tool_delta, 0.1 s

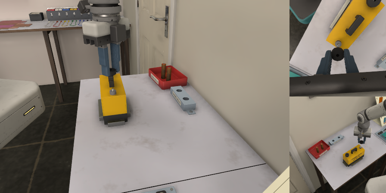R -90 197 505, -1 100 0, 60 1 80, 25. Base. Camera 1182, 0 49 87, 100 1 0

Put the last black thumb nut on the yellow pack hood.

R501502499500500491475 B500500500
